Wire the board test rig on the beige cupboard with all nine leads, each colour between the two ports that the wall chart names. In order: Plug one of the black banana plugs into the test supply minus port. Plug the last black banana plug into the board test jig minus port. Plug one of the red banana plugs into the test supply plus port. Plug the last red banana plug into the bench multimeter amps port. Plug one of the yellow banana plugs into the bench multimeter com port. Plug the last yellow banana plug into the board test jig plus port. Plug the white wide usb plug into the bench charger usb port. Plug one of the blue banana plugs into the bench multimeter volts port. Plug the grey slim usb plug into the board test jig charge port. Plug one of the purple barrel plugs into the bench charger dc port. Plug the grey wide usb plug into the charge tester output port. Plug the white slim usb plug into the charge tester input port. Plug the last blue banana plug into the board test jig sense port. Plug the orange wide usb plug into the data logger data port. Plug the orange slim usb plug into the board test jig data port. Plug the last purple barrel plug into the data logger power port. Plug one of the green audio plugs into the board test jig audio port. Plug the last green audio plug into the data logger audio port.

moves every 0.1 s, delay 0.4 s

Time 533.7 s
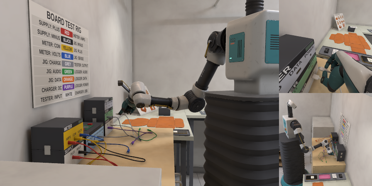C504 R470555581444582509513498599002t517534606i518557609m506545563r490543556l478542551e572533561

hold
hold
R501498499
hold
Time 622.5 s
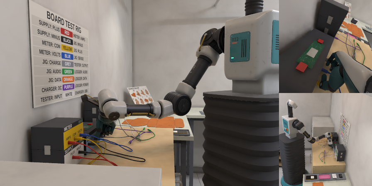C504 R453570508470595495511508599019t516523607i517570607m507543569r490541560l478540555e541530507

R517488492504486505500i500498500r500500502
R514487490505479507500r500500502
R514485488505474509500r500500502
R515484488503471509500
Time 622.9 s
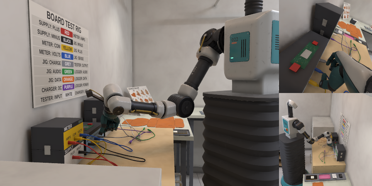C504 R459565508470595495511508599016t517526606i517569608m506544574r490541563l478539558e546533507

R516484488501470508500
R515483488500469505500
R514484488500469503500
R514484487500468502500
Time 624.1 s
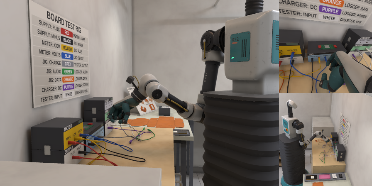C504 R475549493475590465419500558015t517526606i517568608m506544574r490540566l478539559e575544520

R511498465499468500500
R509500466500469500500
R508501467500468500500
R507501470500468499500
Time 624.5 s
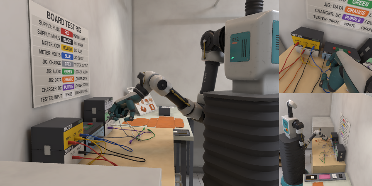C504 R481546483491590458402500520015t517526606i517568608m506544574r490540566l478539559e574544523

R507501473500468499500
R506500474500469499500
R506501475500469500500
R506502475500468500500
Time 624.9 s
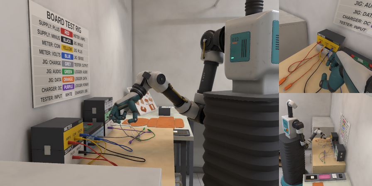C504 R485546471508590458402499479015t517526606i517568608m506544574r490540566l478539559e569543522

R507503475500468500500
R507504475500469499500
R508506475500469499500
R508510475500468500500
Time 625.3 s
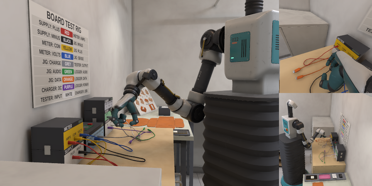C504 R488547461525590465419500442015t517526606i517568608m506544574r490540566l478539559e560540521

R510514474499469500500
R513524470500473500500
R516533466500479500500
R517538466500486500500
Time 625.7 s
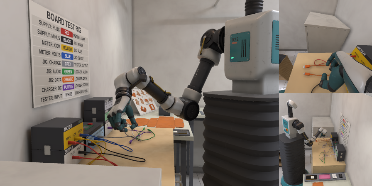C504 R491549453538590478449501414015t517526606i517568608m506544574r490540566l478539559e551536513

R516537471500492501500
R513530478500495501500
R509520485500496501500
R505510492
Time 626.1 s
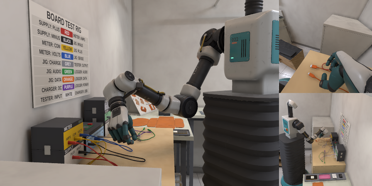C504 R495558442544590493483500401015t517526606i517568608m506544574r490540566l478539559e547532500

hold
hold
hold
R508507498500499500500
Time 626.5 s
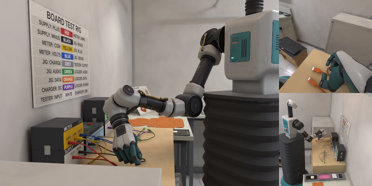C504 R500570433544590497492500400015t517526606i517568608m506544574r490540566l478539559e550530492

R514516495
R517522493500500500500
R513520493500502500500
R508516493500503500500
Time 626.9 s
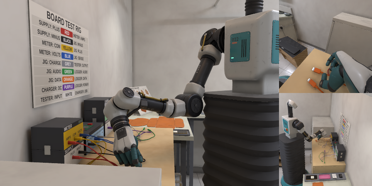C504 R501571433544590497493500400015t517526606i517568608m506544574r490540566l478539559e550530492

R503511493500504501500
R501505495
hold
hold
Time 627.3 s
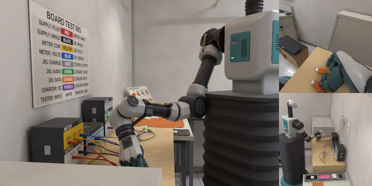C504 R506579430544590497493500400015t517526606i517568608m506544574r490540566l478539559e554531491

Rt500504501i501496501
hold
R502503499i500496501
Rt499504500i500495500
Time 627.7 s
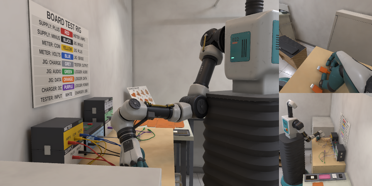C504 R506580429543590496490500401014t518526606i517566607m506544574r490540566l478539559e555531490

hold
Ri500495500
Rt499498501i500496501
Rt499500500i500499500
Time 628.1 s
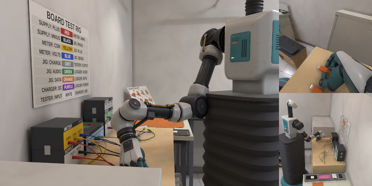C504 R506580428543590495490500401010t518529606i518563607m506544574r490540566l478539559e555531490

Rt500505498i501495498m500500498r500500498l501500498
Rt500509497i501492496m500500497r500500497
Rt500509497m500500497l501500497
Rt500509497m500500497r500500497
Ri502491496m500500497r500500497l501500498
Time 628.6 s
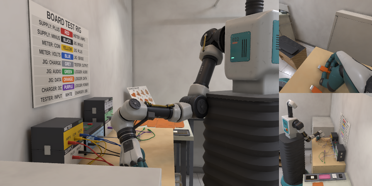C504 R506580428543590495490500401007t518530606i518559607m506544574r490540566l478539559e555531490

Rt500509496m500500497l500500498
Ri502490496m500500497r500500497l500500498
hold
R502501501m500500497r500501497l500501498
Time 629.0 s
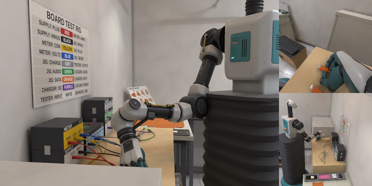C504 R506580428543590495490500401004t519532606i518559607m506544570r490540563l479540556e555531490

R502498501
R502494501
R502490500t500509496m500501498r500501498l500501498
R502485499t500506497i501492496
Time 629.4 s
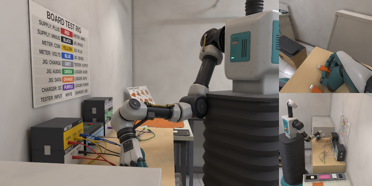C504 R505580428543590495489500401004t519533606i519559607m506544566r490540559l479540554e555532490

R502482500t500503498i501495497r500501499
R504478502500501497500r499502500
R507475506499502491500
R512469513499504489500
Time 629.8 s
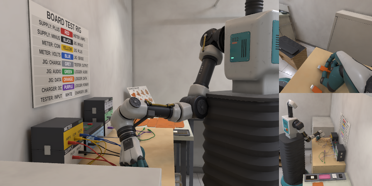C504 R506579429543590496490500401004t518533606i519559608m506544564r490541557l478541552e556532490

R516462521499505490500t500504498i500494497
R515462527499511494500t500505498i500493497
R511469531499519496500t500506497i501492496
R505480532500526498500t500507497i502491496
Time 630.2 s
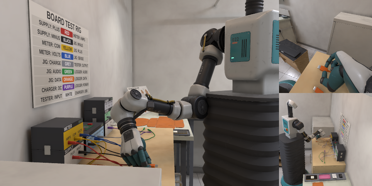C504 R507570430549587494488500401004t518533606i519559608m506545563r490543556l478541551e556532491

R500487532500528499500t500508496i502490495r500500499
R496492536500526500500t501509495
R493493544500522500500
R491493551499517499500i502490494
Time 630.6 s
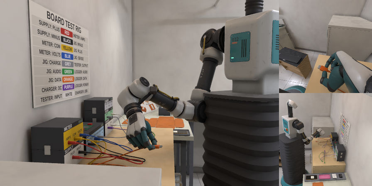C504 R512558440553583484470500405004t518533606i518559608m506545563r489543556l478541551e561537500

R490492554498514498500t500506497i501492496
R492493549497513496500t500505497i501493496
R495494538495516495500t500504498i501494497
R497496525495516495500t500505497i501493496
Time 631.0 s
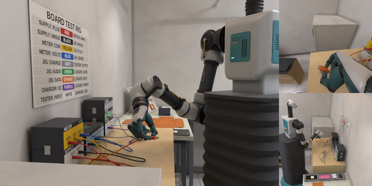C504 R510555454545583468441500419004t518533606i518559609m506545563r490543556l478541551e569543518

R499497515496513496500t500504498i501494497
R499497507497508498500t500503498
hold
Rl500500501
